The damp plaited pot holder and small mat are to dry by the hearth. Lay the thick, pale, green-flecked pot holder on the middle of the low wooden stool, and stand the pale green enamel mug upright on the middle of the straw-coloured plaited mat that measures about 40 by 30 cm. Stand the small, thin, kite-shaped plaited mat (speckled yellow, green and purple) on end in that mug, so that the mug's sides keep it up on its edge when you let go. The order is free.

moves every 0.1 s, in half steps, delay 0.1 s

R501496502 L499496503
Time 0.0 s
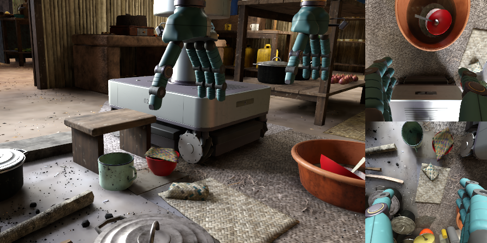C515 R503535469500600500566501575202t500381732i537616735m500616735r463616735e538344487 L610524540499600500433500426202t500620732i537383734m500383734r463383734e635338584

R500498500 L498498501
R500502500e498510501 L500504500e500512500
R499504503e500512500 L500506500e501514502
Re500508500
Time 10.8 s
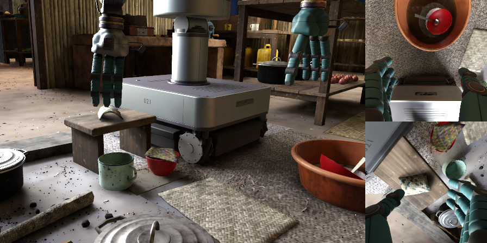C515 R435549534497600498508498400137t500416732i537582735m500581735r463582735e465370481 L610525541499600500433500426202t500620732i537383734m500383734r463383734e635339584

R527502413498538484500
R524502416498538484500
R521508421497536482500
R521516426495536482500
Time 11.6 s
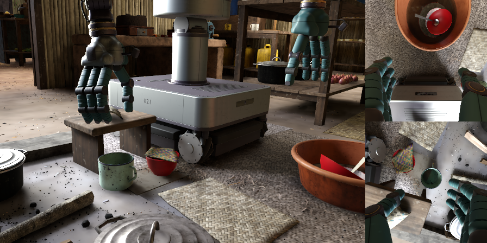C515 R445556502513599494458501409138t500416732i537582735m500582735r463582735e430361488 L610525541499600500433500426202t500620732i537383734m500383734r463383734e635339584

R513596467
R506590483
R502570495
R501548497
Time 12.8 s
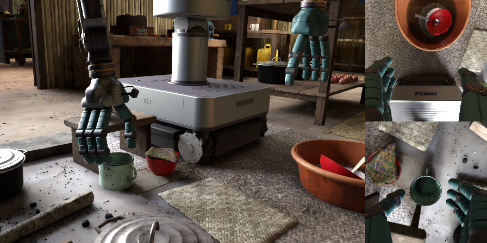C515 R447587494516599493455501411134t500418732i537580735m500580735r463580735e424390508 L610525541499600500433500426202t500620732i537383734m500383734r463383734e635339584

R500546500t500499500i500499500m500499500r500500499
R498534501t500503500i500497500m500498500r500498500
R498516501t500501500i500499500r500498500
Rt500503500i500497500m500497500r500497500
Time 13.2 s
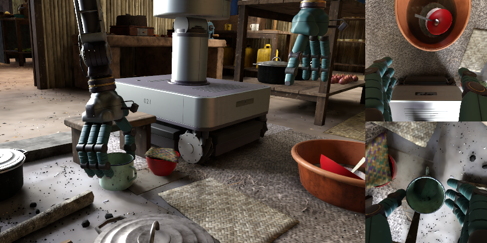C515 R446597494516599493455501411129t500420732i537577735m500577735r463578734e423402519 L610525541499600500433500426202t500620732i537383734m500383734r463383734e635339584

Rt500500499i500501500m500499500r500499500
R500496500t500502500i500498500m500499500r500499500
Rt500501500i500498500m500498500r500498500
Rt500506500i500492500m500493500r500492500
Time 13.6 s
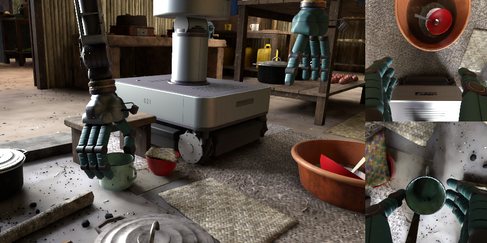C515 R446598495516598492455500411125t500422732i537575735m500575735r463576735e423403519 L610525541499600500433500426202t500620732i537383734m500383734r463383734e635339584

Rt500511500i500488500m500488500r500488500
Ri500488500m500488500r500488500
Rt500511500i500488500m500488500r500488500
Rt500499500i500489500m500488500r500488500
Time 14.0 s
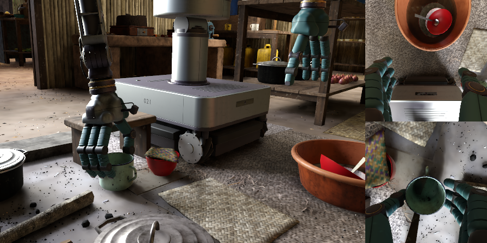C515 R446598494515598492455500411107t500430732i537564735m500565735r463565735e423403519 L610525541499600500433500426202t500620732i537383734m500383734r463383734e635339584

Rt500503500i500501500m500499500r500501500
Rt500508500i500501500m500497500r500502500
Rt500515499i500500499m500496499r500501499
R500492500t500513499m500494499
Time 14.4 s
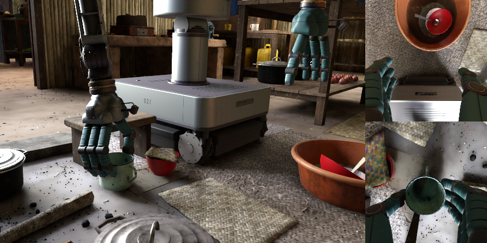C515 R446598494516598492455500411104t500431732i537559735m500563735r463560735e423403519 L610525541499600500433500426202t500620732i537383734m500383734r463383734e635339584

R502470499t500513499i500495500m500489499r500494500
R500446500t500512499i500495500m500485499r500495500
R497440499i500494500m500483499r500495500
R499448503t500512499
